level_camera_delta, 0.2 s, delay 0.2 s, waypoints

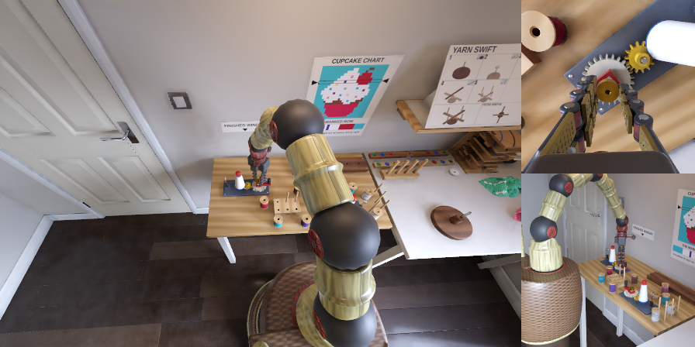R -7 898 585, 0 100 0, -85 0 53, 28. Base. Camera 977, 0 82 57, 100 0 0

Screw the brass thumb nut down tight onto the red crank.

R500504500500501500490 B500500500
